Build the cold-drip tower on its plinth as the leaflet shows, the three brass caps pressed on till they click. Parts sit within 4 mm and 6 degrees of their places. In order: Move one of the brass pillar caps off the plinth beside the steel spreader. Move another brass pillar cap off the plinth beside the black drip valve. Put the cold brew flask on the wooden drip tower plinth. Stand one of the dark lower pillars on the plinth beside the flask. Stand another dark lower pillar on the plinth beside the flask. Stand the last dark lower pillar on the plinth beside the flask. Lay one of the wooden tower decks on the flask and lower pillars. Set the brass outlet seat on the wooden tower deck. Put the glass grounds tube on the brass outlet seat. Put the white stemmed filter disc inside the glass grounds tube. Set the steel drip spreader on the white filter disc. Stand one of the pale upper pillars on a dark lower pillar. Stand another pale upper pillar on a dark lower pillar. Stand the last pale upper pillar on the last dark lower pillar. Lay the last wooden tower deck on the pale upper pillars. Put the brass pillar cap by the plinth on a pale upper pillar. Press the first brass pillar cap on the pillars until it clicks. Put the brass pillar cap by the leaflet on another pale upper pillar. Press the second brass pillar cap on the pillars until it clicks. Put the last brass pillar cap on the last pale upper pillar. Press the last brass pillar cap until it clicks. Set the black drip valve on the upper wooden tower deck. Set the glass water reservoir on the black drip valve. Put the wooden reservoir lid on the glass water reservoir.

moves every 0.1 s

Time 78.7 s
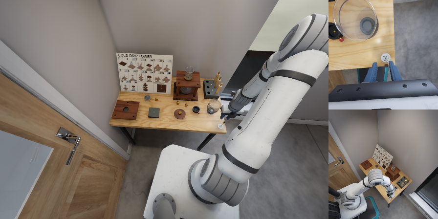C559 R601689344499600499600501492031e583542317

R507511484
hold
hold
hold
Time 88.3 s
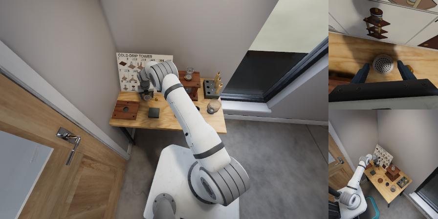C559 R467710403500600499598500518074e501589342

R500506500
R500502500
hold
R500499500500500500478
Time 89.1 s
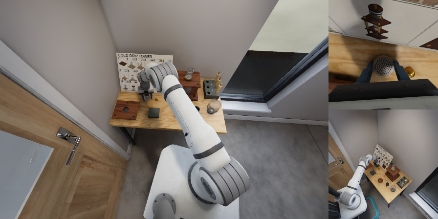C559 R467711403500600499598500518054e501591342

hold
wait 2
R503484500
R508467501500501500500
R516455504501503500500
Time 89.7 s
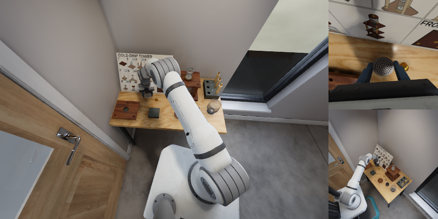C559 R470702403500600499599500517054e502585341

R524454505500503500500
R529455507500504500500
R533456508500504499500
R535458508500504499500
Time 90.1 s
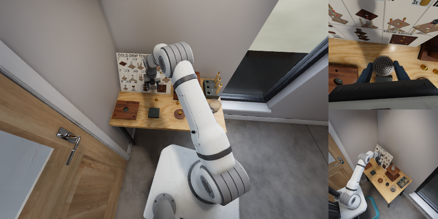C559 R483682407500600500599500511054e511569339

R537460508499505500500
R538461509499505500500
R539462509500505500500
R540463509500505499500
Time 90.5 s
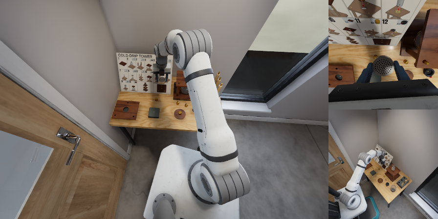C559 R499666410500600499600500503054e521558336

R541464509500505499500
R542466510500505500500
R543468510500505500500
R545470510500504500500
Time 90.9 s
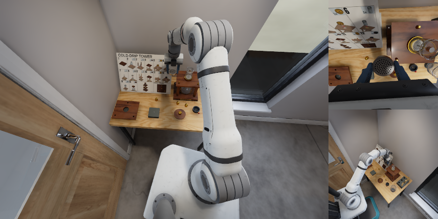C559 R518651415500600499600500496054e532551333

R547475511500503499500
R550484512500503499500
R550494511500503500500
R543503509
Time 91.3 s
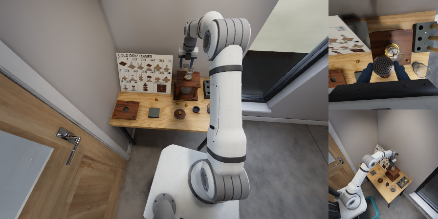C559 R539646420500600499600500491054e542550334

R533507507
R518505504
hold
hold
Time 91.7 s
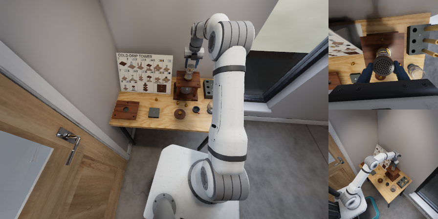C559 R546647421500600499600500492054e546552336

hold
hold
R499502500
R499504500
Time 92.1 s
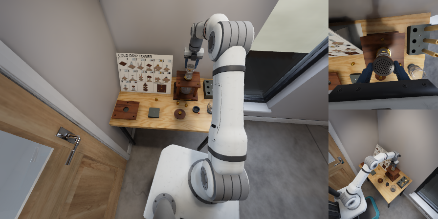C559 R545648421500600499600500492054e546552336

R500505500
R500505500
R500505500
R500505500
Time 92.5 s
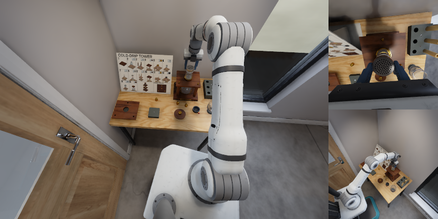C559 R545651421500600499600500492054e546553337

R500503500
hold
hold
R500501500500500500511
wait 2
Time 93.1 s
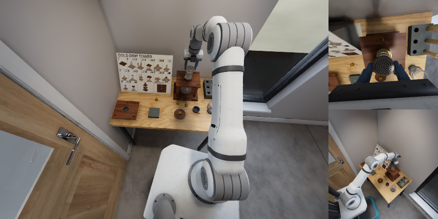C559 R545651421500600499600500492059e546553337

hold
hold
hold
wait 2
R506483501
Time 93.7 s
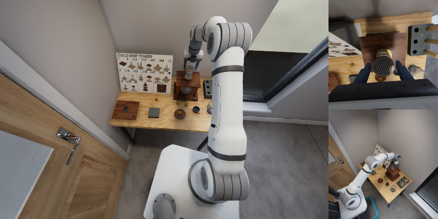C559 R545651421500600499600500492065e546554337

R515469504500500499473
R531470508501500499500
R544483513502500500500
R551500516503500500500
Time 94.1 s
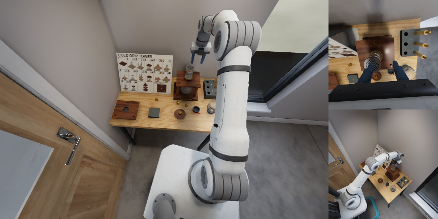C559 R558640425500600501600500492046e552553336

R552513515504500500500
R549522514504500499500
R548527513503500499500
R546531513503500499500
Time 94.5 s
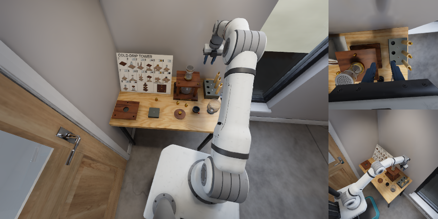C559 R579649431501600506600500492038e563562341

R546532512504500500500
R546531510504500500500
R545530509503500499500
R538529508
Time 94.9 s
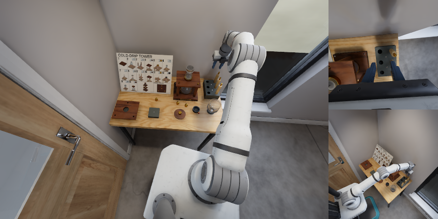C559 R599663436501599511600500492038e573575345

R529526507
R516515503
R505504501
hold
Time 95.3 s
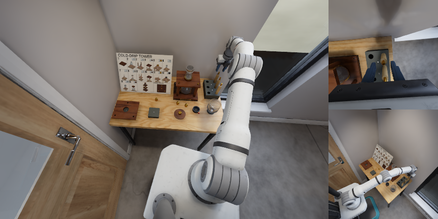C559 R607670438501599511600500492038e578585347

hold
R500510499
R500520499
R500528499
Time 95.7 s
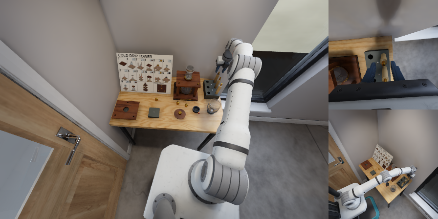C559 R607674438501599511600500492038e578587347

R501529500
R500523499
R500516499
R500508500
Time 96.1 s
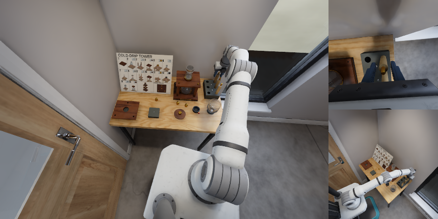C559 R607684437501599511600500492038e579592348

hold
R500499500
R500498499500500500478
hold
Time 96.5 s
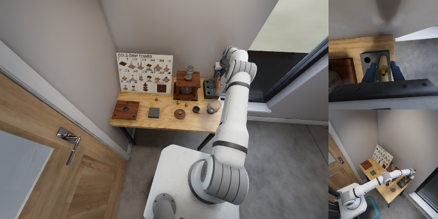C559 R607685437501599511600500492037e579593349

R500500500
hold
hold
hold
R500500500500500500495
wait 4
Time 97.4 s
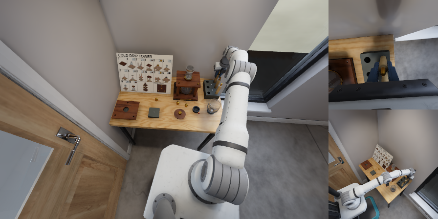C559 R607685437501599511600500492021e579593349

R500483500
R499466500
R494453499
R487450498
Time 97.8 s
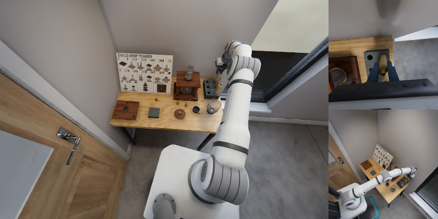C559 R606673437501599511600500492022e578585347

R477451498
R468455497
R462459498
R460463498
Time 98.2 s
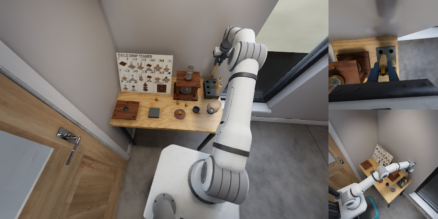C559 R594653437501599511600499492021e570570343

R457468497
R453471497
R449478498
R447486499
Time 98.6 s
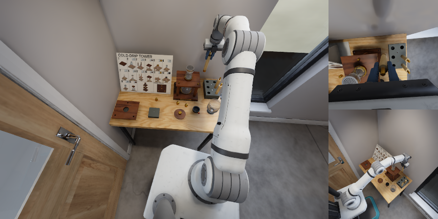C559 R574641436502599511600499492021e559559340

R447495500
R448500502
R455504502
R465505501
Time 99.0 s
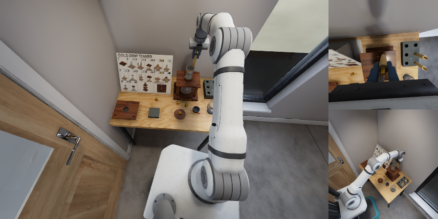C559 R552640436502599511600499492021e549558340

R481503500
hold
hold
hold
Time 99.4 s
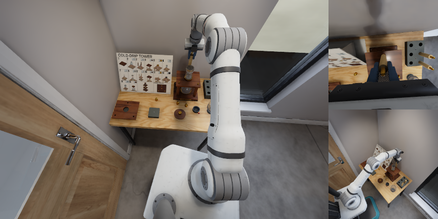C559 R547641436502599511600499492021e546558340

hold
hold
R500500500
R499502500
R499504500
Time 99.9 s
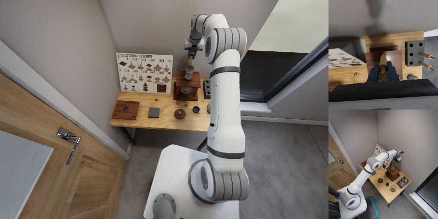C559 R547642436502599511600499492021e547558340

R499505499
R500505499
R500504500
R500504500
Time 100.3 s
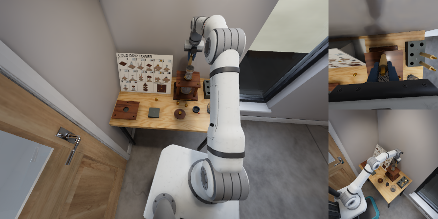C559 R547644436502599511600499492021e546559340

R500505500
R500505500
R500505500501500501500
hold
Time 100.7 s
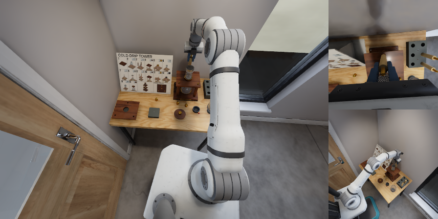C559 R547646436501599511600500492021e547559341

R500501500
hold
hold
R500501500500500500511
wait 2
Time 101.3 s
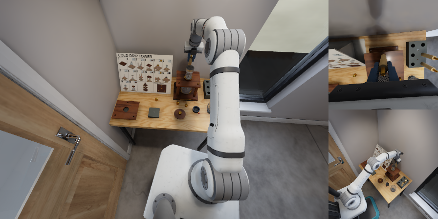C559 R547646436501599511600500492021e547559341

hold
hold
hold
hold
hold
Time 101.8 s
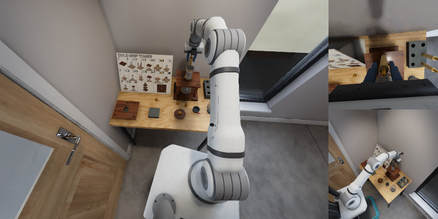C559 R547646436501599511600500492032e547559341

R500483499
R501466499
R505454498499500500500
R513455497498500500506
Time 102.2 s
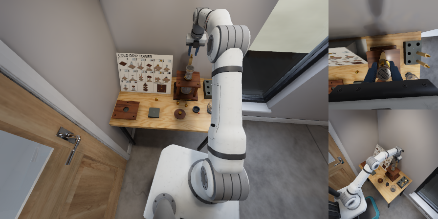C559 R548632436501599511600500492032e547556339

R526469495498500500500
R538487491498500500500
R544507490497500500500
R545521491497500500500
